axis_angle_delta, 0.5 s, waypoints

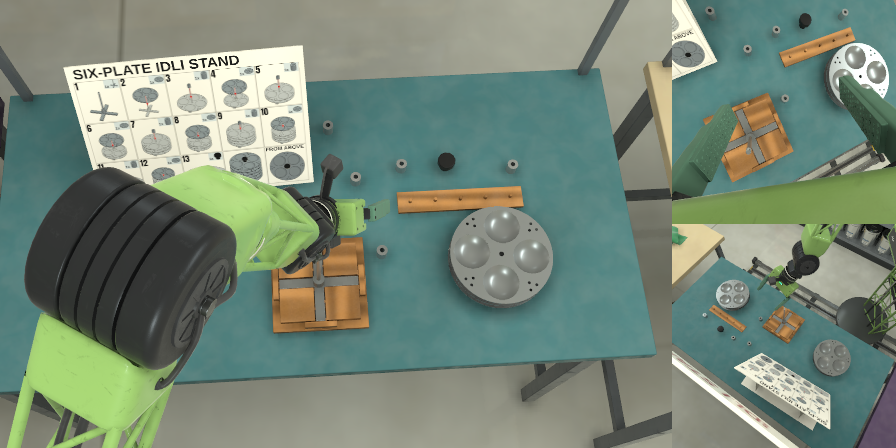R 830 315 289, 57 15 -81, 66 -68 33, 104. Base. Camera 502 -48 1497, 23 27 -93, 79 -62 1

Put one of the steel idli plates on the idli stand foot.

position: 4.8 -2.0 -1.3; rotation: -0.47 0.33 0.82 16.6; gripper: 4.4
base: 0.0 0.0 0.0
